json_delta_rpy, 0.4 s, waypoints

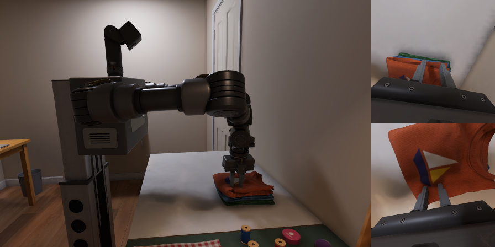R 530 -87 79, -1 15 -99, 99 10 0, 24. L 586 85 109, 0 -2 -100, 100 8 0, 34. Base. Camera 361 -848 468, -3 98 -18, 100 3 -2

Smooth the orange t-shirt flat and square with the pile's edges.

{"right": {"position": {"x": -0.6, "y": 0.7, "z": -10.4}, "rotation": {"roll": -1.3, "pitch": -0.1, "yaw": 0.0}}, "left": {"position": {"x": 17.6, "y": -9.1, "z": -32.5}, "rotation": {"roll": 2.4, "pitch": 0.2, "yaw": 1.4}, "grip": 0.28}, "base": {"forward": -0.1, "left": 0.0, "turn_left": 0.0}}
